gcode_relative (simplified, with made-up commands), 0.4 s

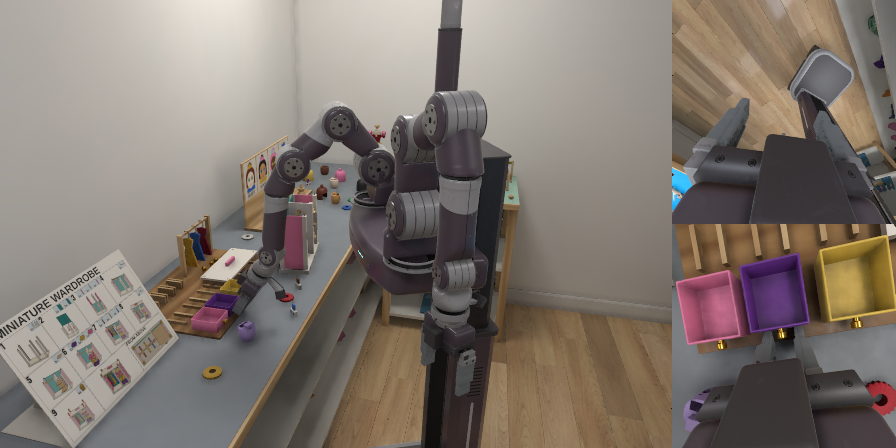R 458 -240 27, 46 -21 -86, -41 -91 0, 30. L 45 376 201, 0 -1 -100, 33 -94 1, 94. Base. Camera 388 1180 867, -15 -91 -38, -99 16 -1

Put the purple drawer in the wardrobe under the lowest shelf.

T1 G91 G1 X0.0 Y0.0 Z0.0 A0.0 B0.0 C0.0 S0.0
